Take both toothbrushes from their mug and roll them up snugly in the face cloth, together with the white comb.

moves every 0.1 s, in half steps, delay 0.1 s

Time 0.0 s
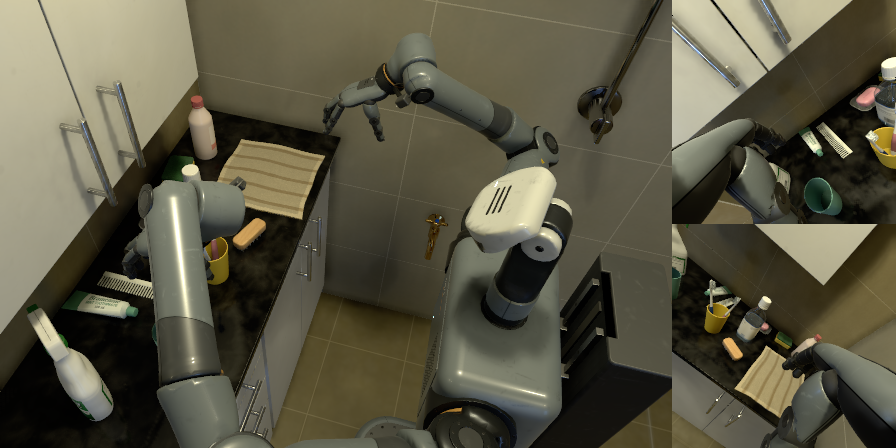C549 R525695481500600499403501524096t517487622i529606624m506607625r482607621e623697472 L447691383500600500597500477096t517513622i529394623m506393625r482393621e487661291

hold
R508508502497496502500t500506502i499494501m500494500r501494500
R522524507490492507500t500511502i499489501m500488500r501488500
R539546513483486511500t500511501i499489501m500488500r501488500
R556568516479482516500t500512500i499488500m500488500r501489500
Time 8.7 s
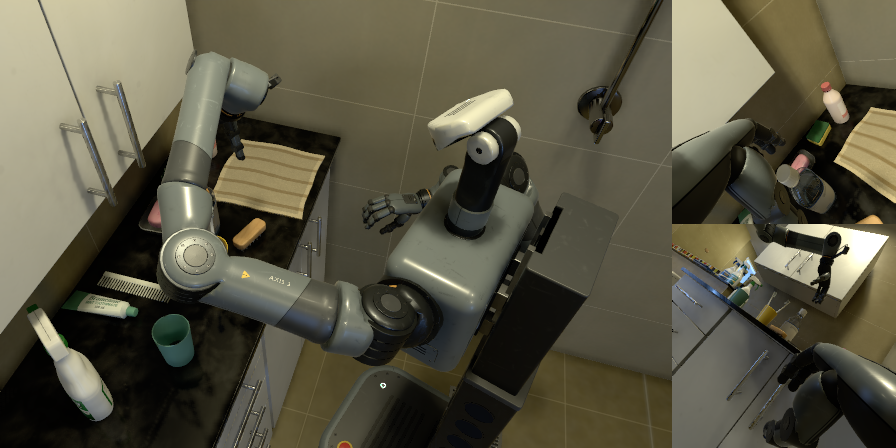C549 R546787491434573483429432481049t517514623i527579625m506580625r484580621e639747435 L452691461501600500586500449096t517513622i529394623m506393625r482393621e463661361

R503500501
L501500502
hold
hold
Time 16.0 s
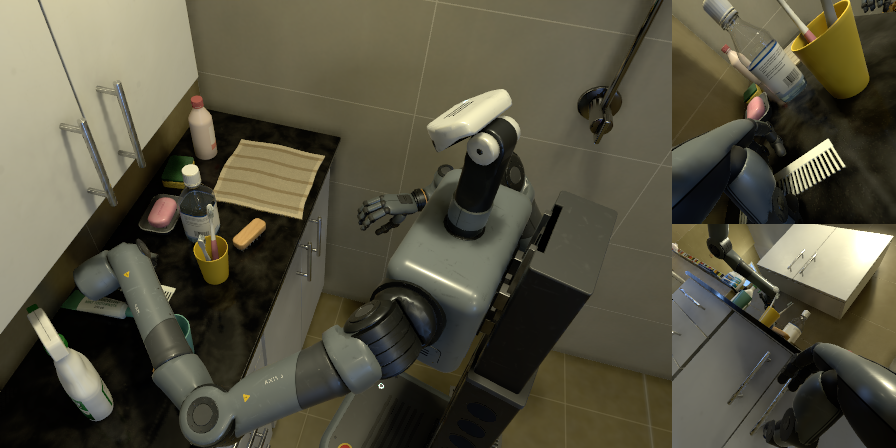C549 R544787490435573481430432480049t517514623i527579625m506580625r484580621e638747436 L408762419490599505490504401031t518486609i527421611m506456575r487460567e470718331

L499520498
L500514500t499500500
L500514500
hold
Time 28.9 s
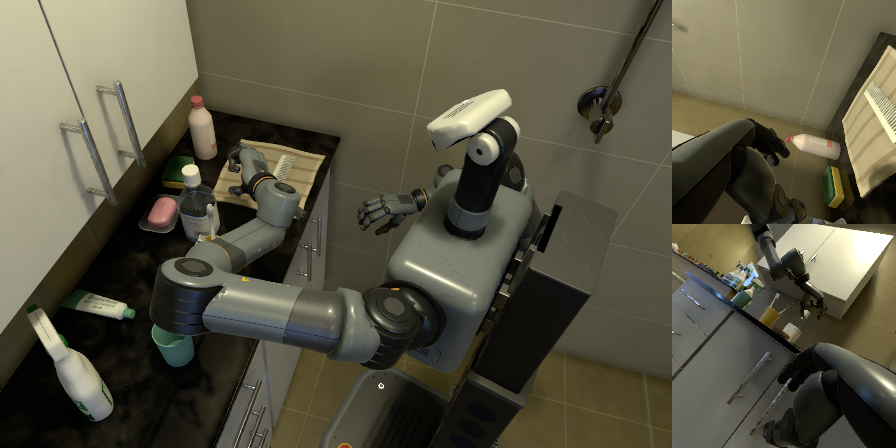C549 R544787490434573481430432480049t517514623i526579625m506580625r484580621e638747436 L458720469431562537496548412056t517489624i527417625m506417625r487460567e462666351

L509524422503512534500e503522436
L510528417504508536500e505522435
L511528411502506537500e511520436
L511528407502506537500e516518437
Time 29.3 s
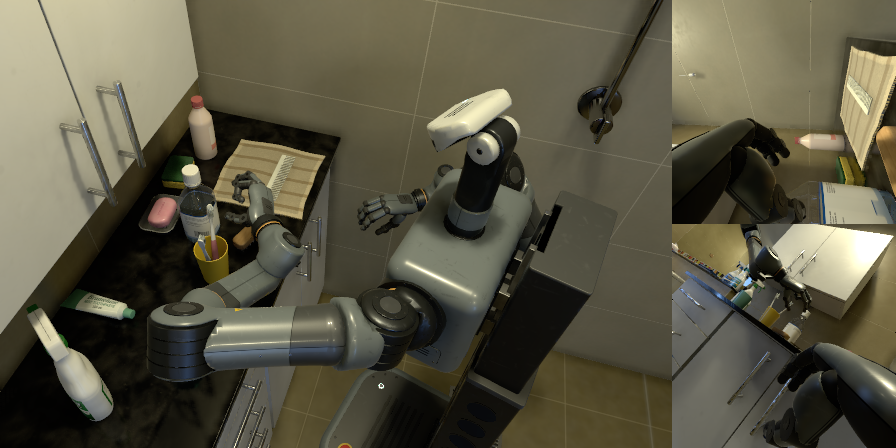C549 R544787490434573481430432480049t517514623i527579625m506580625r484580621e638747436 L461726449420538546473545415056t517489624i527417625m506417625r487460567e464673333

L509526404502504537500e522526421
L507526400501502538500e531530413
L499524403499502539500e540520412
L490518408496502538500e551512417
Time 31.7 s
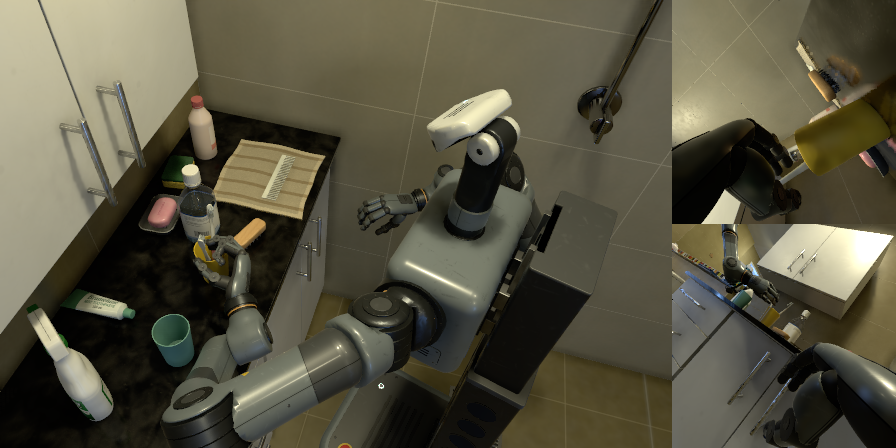C549 R544787490435573481430432480049t517514623i527579625m506580625r484580621e638747436 L449731421414495551449521416026t517476624i525434625m506434625r487460566e474678310

Lt500494500i499506500m500506500
Lt500494500i499506500m500506500
Lt500494500i499506500m500506500
Lt500494500i499506500m500506500
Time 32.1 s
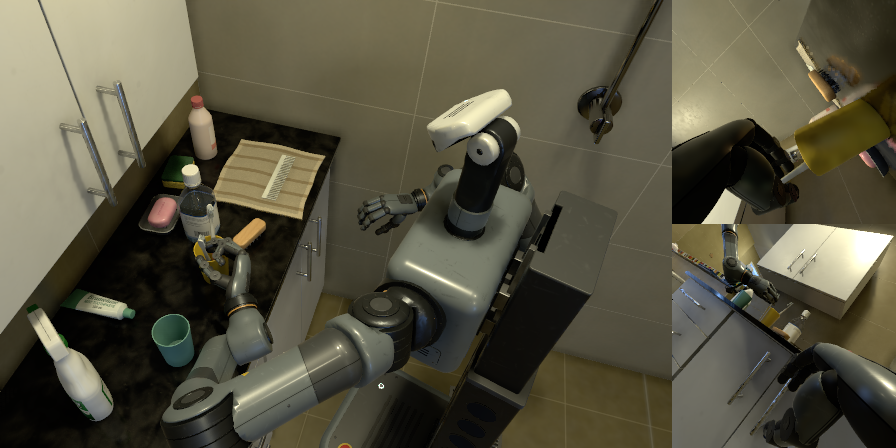C549 R544787490435573481430432480049t517514623i527579625m506580625r484580621e638747436 L449731421414495551449521416012t517470624i525441625m506441625r487460566e474678310

Lt500494499i499506499m500506499
Li500503499
Lt500495498i500503498m500502498
Lt501490497i500505498m500502498r500500498
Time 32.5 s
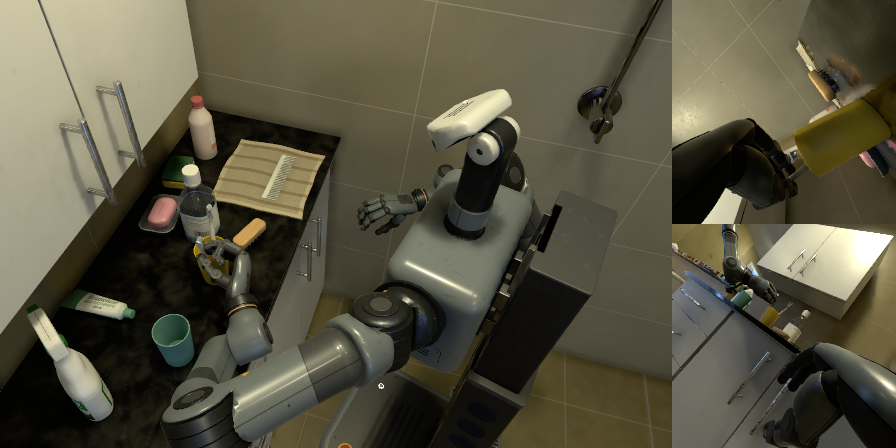C549 R544787490435573481430432480049t517514623i527579625m506580625r484580621e638747436 L449731421414495551449521416003t517466624i524446625m506447625r487460566e474678310

Lt501488496i499506498m500504498r500500497
hold
L500496500r500500497
L499480498r500500497
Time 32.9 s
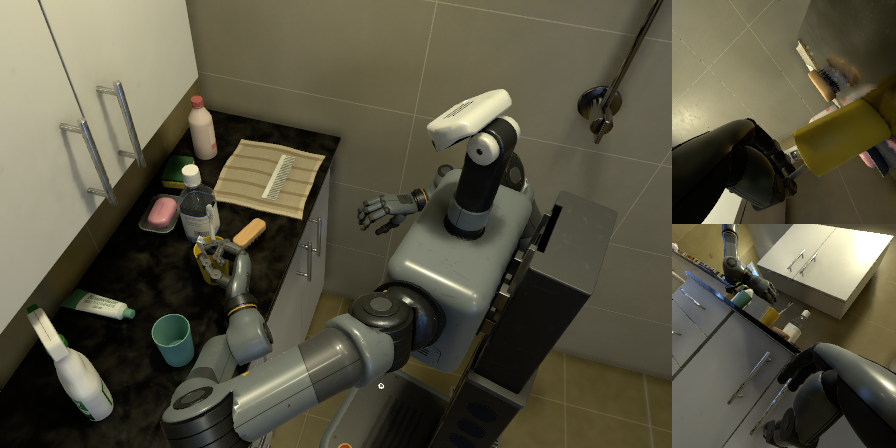C549 R544787490435573481430432480049t517514623i527579625m506580625r484580621e638747436 L449731421414495551449521416002t517464623i524446625m506447625r487460564e474677310

L499462496
L500442493r500500497
L500428493
L500424493
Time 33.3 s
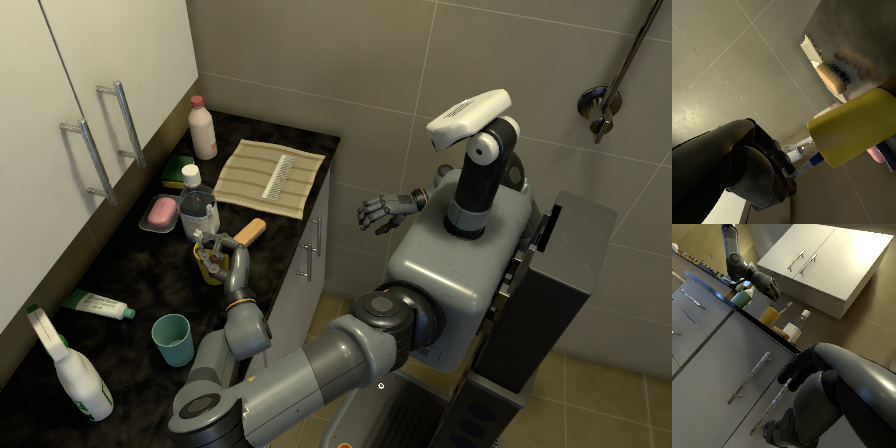C549 R544787490435573481430432480049t517514623i526579625m506580625r484580621e638747436 L449721419414495551450521416001t516464623i524446625m506447625r487460560e481672304

L500428493m500505497r500499498
L498436494501500502500
L499452496
L499474498t502490497i499507497m500504498r500499498
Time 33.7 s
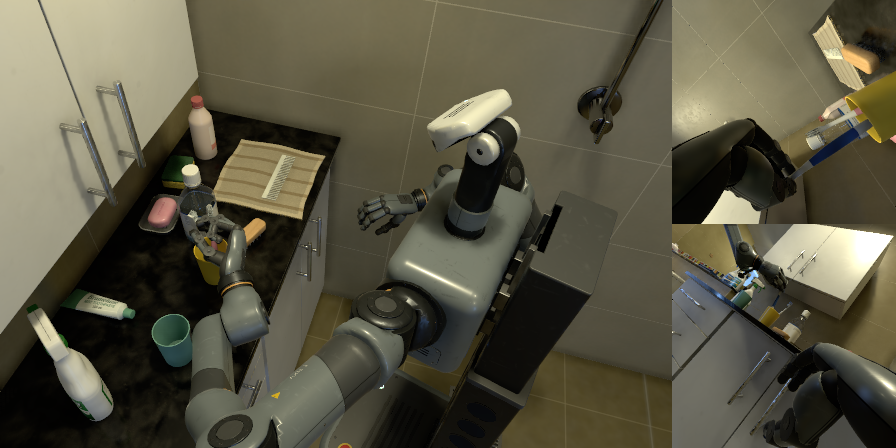C549 R544787490434573481430432480049t517514623i527579625m506580625r484580621e638747436 L449708418414495551450521416001t516464623i524446625m506447624r487459558e488669298

hold
L500500500
hold
L500498500502500499500
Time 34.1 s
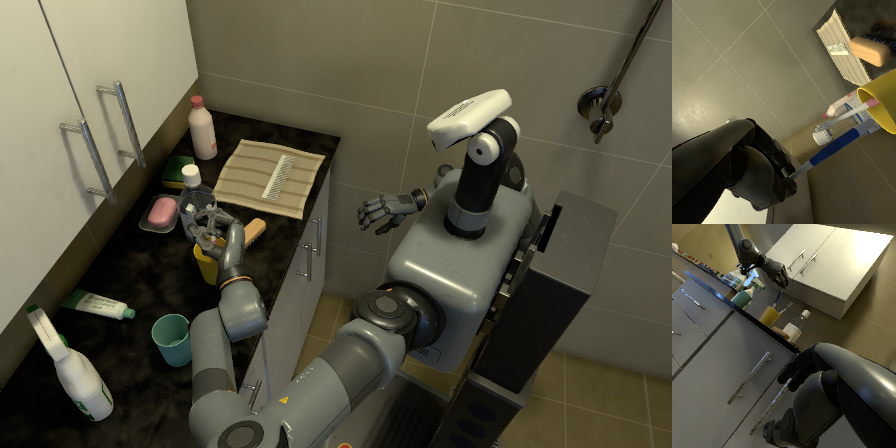C549 R544787490435573481430432480049t517514623i526579625m506580625r484580621e638747436 L449704418414494551449521416001t517464623i524446625m506447624r487458556e490668297

L498486501507500493500
L497478507512500485500
L505496523517502479500
L518522538522506476500e444508546
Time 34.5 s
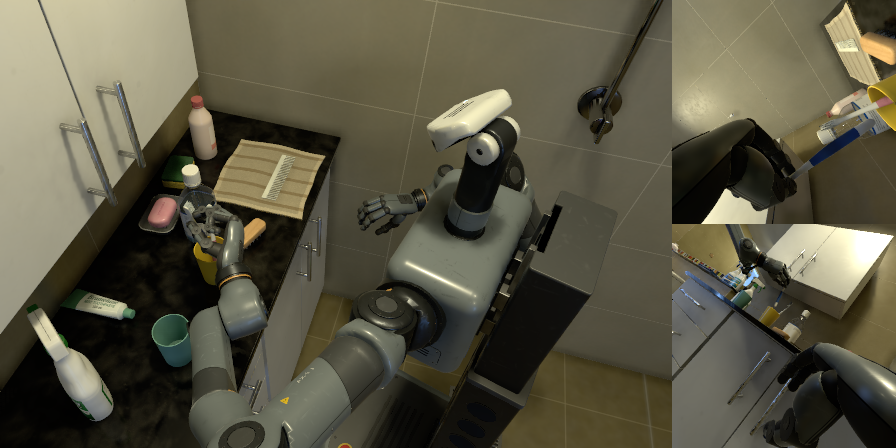C549 R544787490435573481430432480049t517514623i526579625m506580625r484580621e638747436 L448702418414497550451528417001t517464623i524446625m506447624r487458556e490668297

L531544551523504473500e424518571
L542554561519498471500
L553556566515492469500
L559552564513490468500
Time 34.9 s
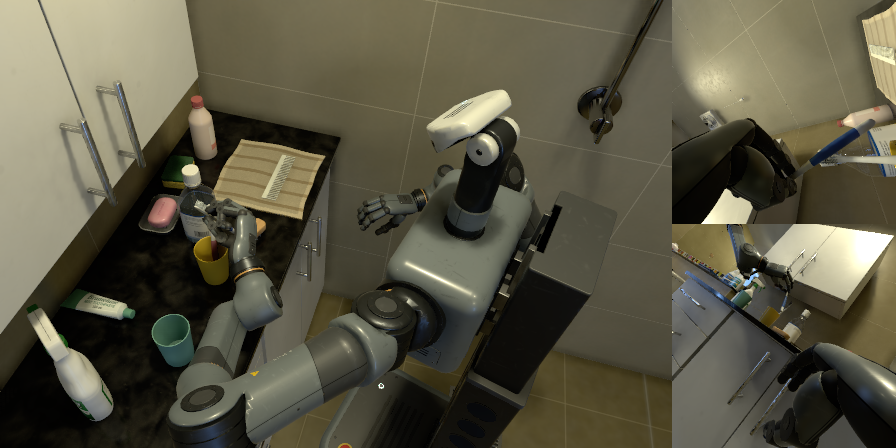C549 R544787490435573482429432480049t517514623i526579625m506580625r484580621e638747436 L455710430415506552458551425001t517464623i524446625m506447624r487458556e475672311

L561550565511488466500e442568612
Re500498500 L560546566510486467500e458574618
L557540565508486468500e474576610
L556538564505484468500e490578609
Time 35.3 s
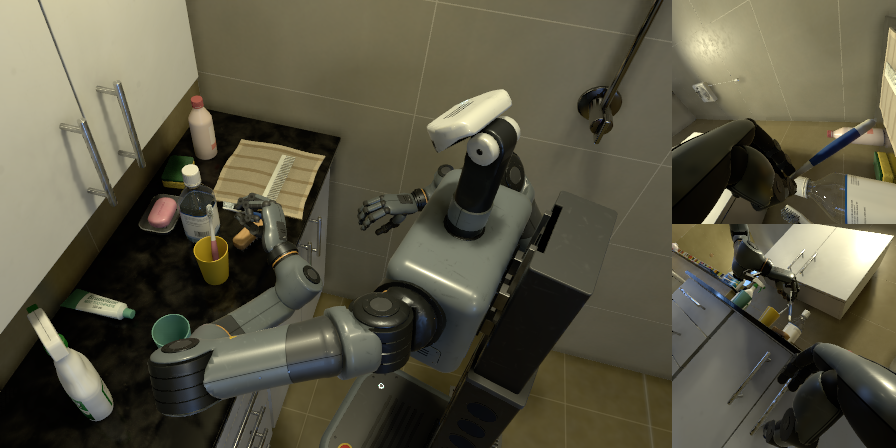C549 R544787490435573482429432480049t517514623i526579625m506580625r484580621e638747436 L468723446414525545482567428001t517464623i524446625m506447624r487458556e461692341

L555534562505484468500e504578605
L551530560504484469500e516570597
L547526558503484467500e525564589
L544524557503482467500e530558583
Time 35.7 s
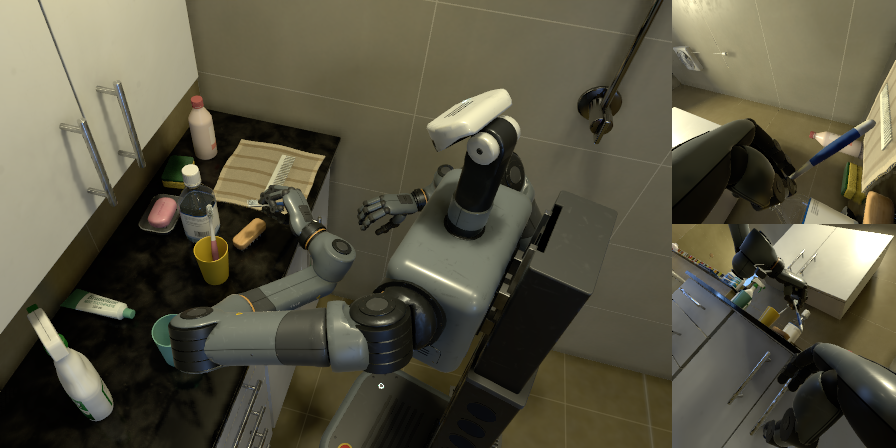C549 R544787490435573482430432480049t517514623i527579625m506580625r484580621e638747436 L478731458417542536506571430001t517464623i524446625m506447624r487458556e462704358

L539522556501482468500
L536520555502482470500
L531518554502482470500
L525516553501482468500e545534559
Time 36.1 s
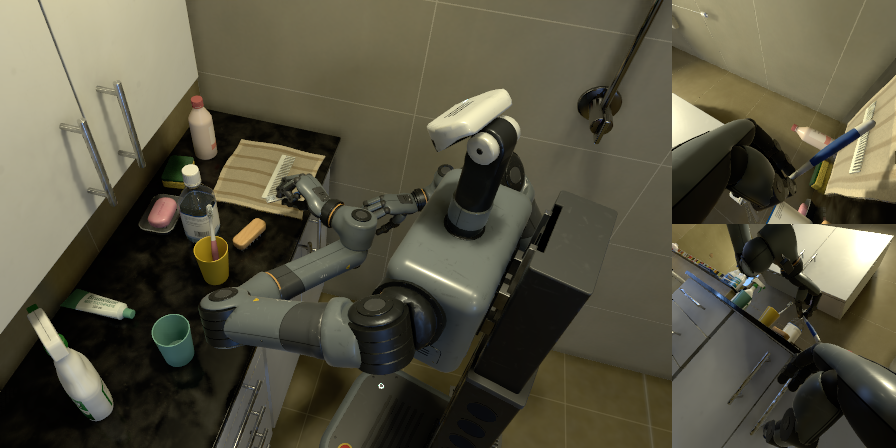C549 R544787490435573482430432480049t517514623i526579625m506580625r484580621e638747436 L487737470425562525533567434001t517464623i524446625m506447624r487458556e470717376

L521514551501482468500e545524554
L517512548502482470500e544520550
L510510548502480470500
L505508547501480468500
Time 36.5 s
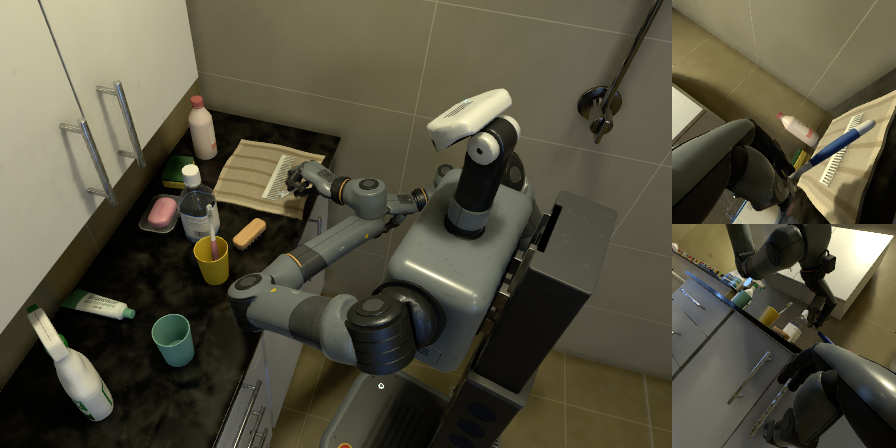C549 R544787490435573482430432480049t517514623i526579625m506580625r484580621e638747436 L492741482440578516558557441001t517464623i524446625m506447624r487458556e480724388

L497506547501480468500
L491504544500480471500
L482504543500480471500e520478535
L471502540500480471500e502458532
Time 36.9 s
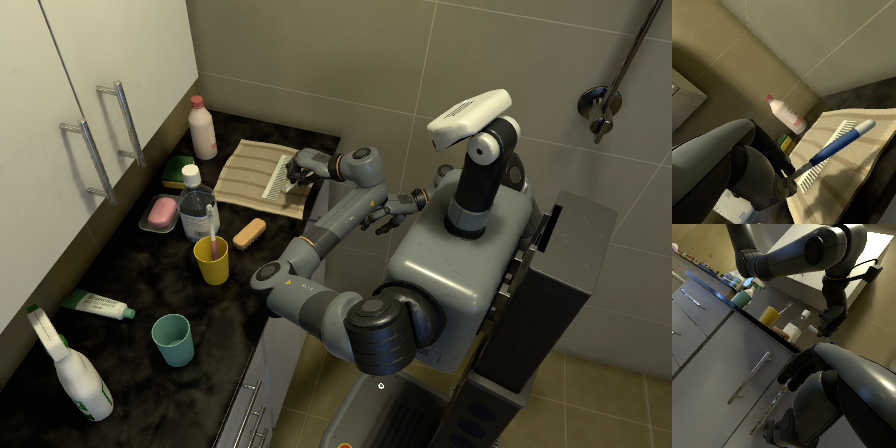C549 R544787490435573482430432480049t517514623i527579625m506580625r484580621e638747436 L492743492458590508578540452001t517464623i524446625m506447624r487458556e490726398

L457500537502480470500e494452528
L448504534502480470500e493454522
L435512528503478472500e488454515
L429522520504478473500e486460507
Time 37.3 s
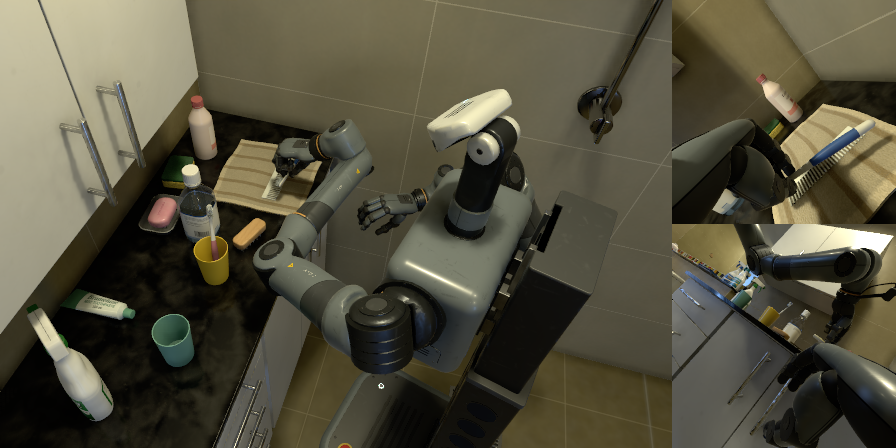C549 R544787490435573482430432480049t517514623i527579625m506580625r484580621e638747436 L484745500479598503592521467001t517464623i524446625m506447624r487458556e490716404

L449538509504486481500e487478502
L476552504503494491500e495502496
L493548500
L500534500500498500500
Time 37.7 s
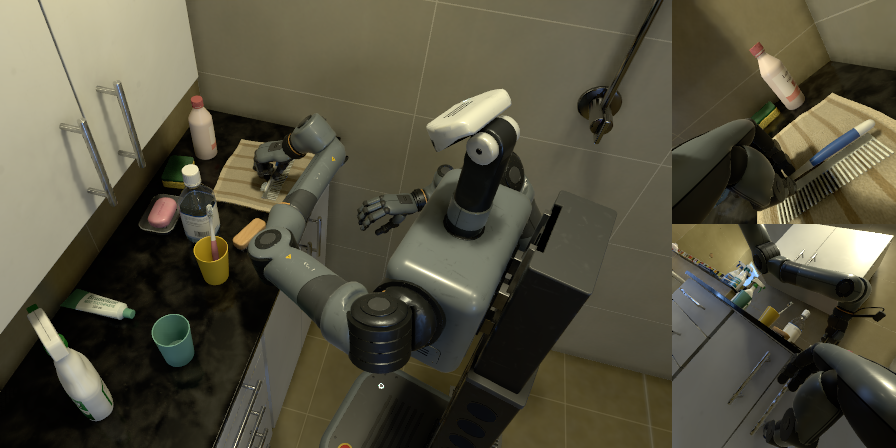C549 R544787490435573481430432480049t517514623i526579625m506580625r484580621e638747436 L474753503494600504597507478001t517464623i524446625m506447624r487458556e488711405

L502518499
hold
L500500500
hold
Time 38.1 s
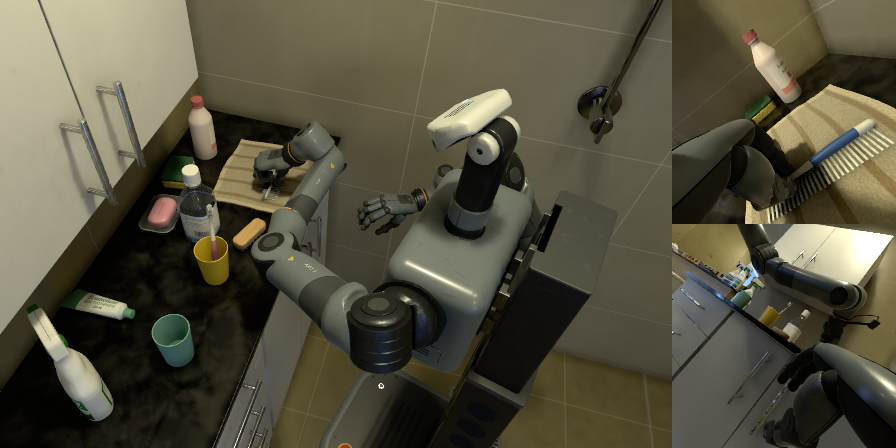C549 R544787490435573481430432480049t517514623i527579625m506580625r484580621e638747436 L474758503494600504598507479001t517464623i524446625m506447624r487458556e489713405

Lt501492498i500504499m500503499r500499500
L500496500t500497499i500502499m500501499r500499500
L500494500t500501500i500499500m500499500r500501500
L500492500t500501500i500499500m500499500r500501500
L502492499t500502500i500498500m500498500
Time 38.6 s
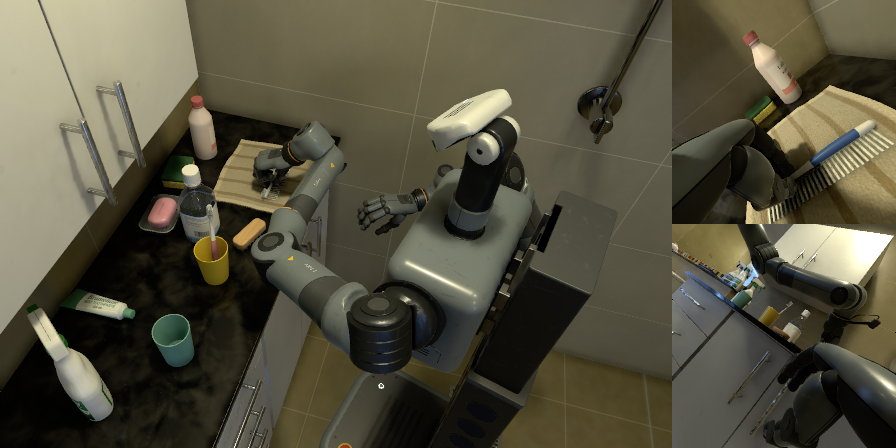C549 R544787490435573481430432480049t517514623i526579625m506580625r484580621e638747436 L474757503494600504598507479003t517465624i524446625m506446624r486457556e489713405

L502486499t500502500i500498500m500497500
L500480500t500505500i501493500m500492500r500500502
L500470500t500510500i501487500m500487500r500501505
L498460497498502501500t500515500i502483500m500483500r500500506
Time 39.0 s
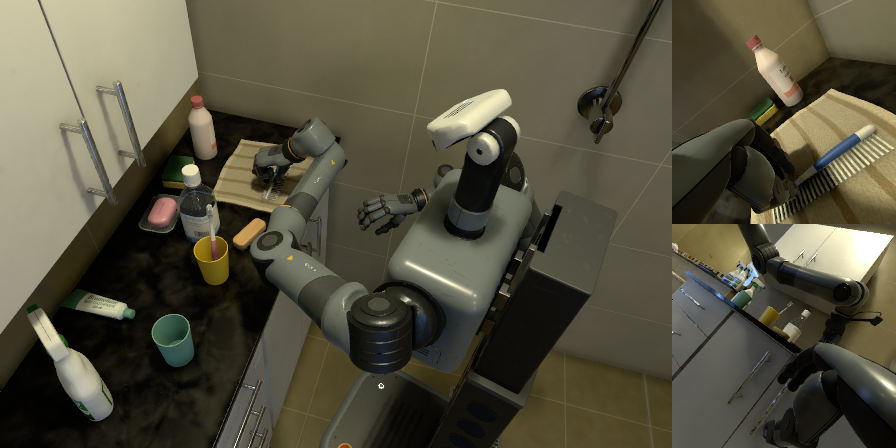C549 R544787490435573481430432480049t517514623i527579625m506580625r484580621e638747436 L474754503493600504597507479009t516468624i524443625m506443624r487458557e488712405

L492438484491510504500t500518500i502482500m500482500r500501506
L484420468480520510500t500516500i502484500m500484500r500501505e464456485
L476422456477526513500t500509500r500501504e449436473
L472430449476526511500e445418467
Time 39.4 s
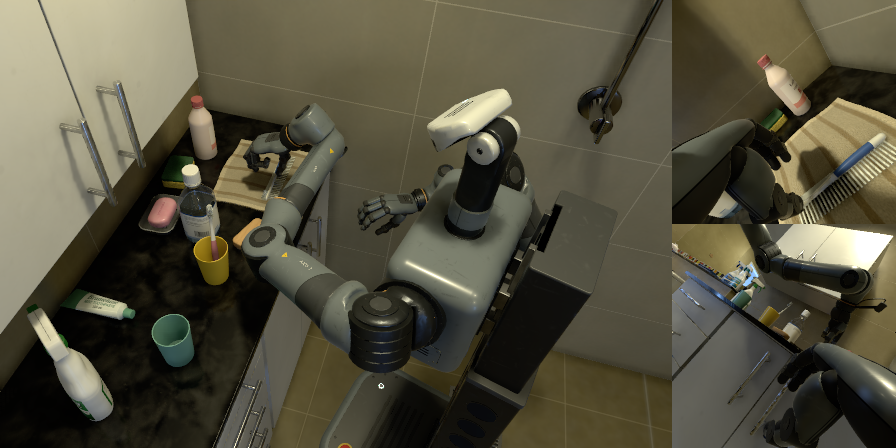C549 R544787490434573481430432480049t517514623i527579625m506580625r484580621e638747436 L472741499490599497595509471047t516486624i526422625m506422624r487459564e484706404

L471440448476528511500e450428461
L470446450477528513500r500500501
L469450453480528513500
L472454456480530513500
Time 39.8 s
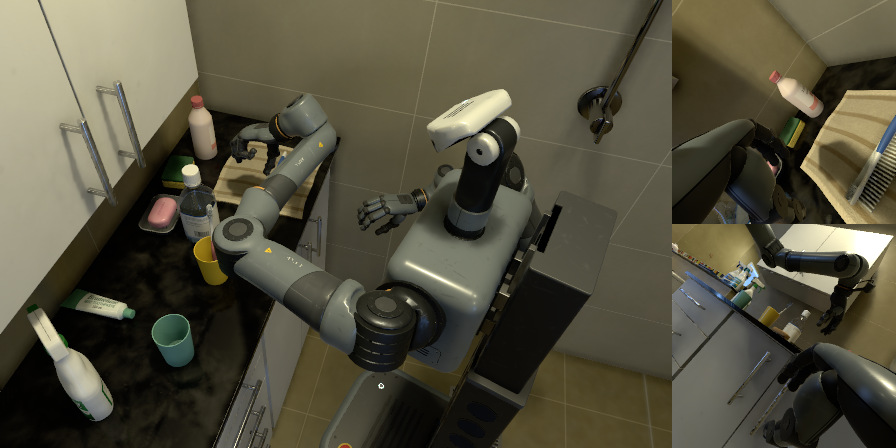C549 R544787490434573481430432480049t517514623i527579625m506580625r484580621e638747436 L466727487478596484585511449056t516490624i527417625m506417624r487460566e473692395

L474460460481530515500
L475464461484528515500
L478468462485528517500
L481472464483528518500
